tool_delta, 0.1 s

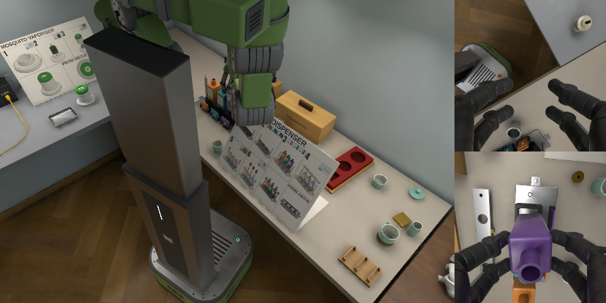R 25 849 1105, -1 100 -1, -69 -1 -72, 41, tips 18 -28 146, 18 29 146, -18 29 146, -18 -28 146. L -442 797 1160, 0 100 0, -12 0 99, 39, tips 18 28 147, 18 -28 147, -18 -28 147, -18 27 147. Base. Camera 1039, -1 75 66, 100 1 0

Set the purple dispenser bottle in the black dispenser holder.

R504496518501500510485t500531486i500455478m500456478r500544477 L500498499500500500501i500499500m500499500r500500500 B500500500
